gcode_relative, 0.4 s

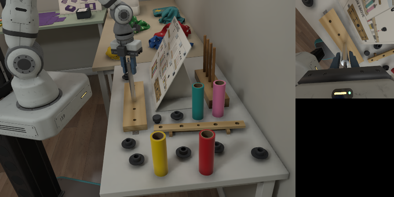R 344 205 169, 0 0 -100, 99 -12 0, 29. Camera 734 -673 623, -30 80 -53, 95 29 -9

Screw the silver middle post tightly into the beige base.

G91 G1 X0.1 Y0.2 Z-0.8 A0.0 B0.0 C50.1 S28.5
